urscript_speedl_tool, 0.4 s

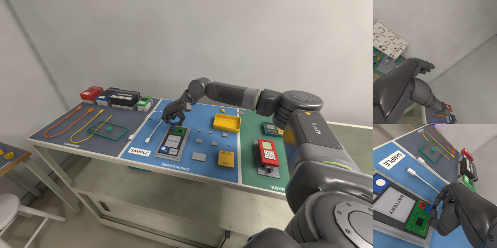R -59 441 541, -3 100 2, -96 -4 27, 3, tips 18 33 106, 19 58 108, 7 45 65, -10 42 58, -22 41 52. L -565 94 59, 9 1 100, 100 4 -9, 96, tips 15 12 123, 21 -106 124, 4 -106 125, -13 -107 122, -28 -104 102. Base. Head -32 39. Camera 470, 0 63 78, 100 0 0

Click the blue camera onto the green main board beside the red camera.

speedl(in_tool([0.003, 0.001, 0.015, 0.01, 0.03, -0.02]), a=5) # right
rq_move(254) # right
set_thumb([0.000, 0.000, 0.000]) # right
set_index([0.000, 0.000, 0.000]) # right
set_middle([0.000, 0.000, 0.000]) # right
set_ring([0.000, 0.000, 0.000]) # right
set_little([0.000, 0.000, 0.000]) # right
speedl(in_tool([0.001, 0.002, 0.000, 0.00, 0.00, 0.00]), a=5) # left
rq_move(0) # left
set_thumb([0.000, 0.000, 0.000]) # left
set_index([0.000, 0.000, 0.000]) # left
set_middle([0.000, 0.000, 0.000]) # left
set_ring([0.000, 0.000, 0.000]) # left
set_little([0.000, 0.000, 0.000]) # left
set_base([0.000, 0.000, 0.000])
set_head([0.00, 0.00])
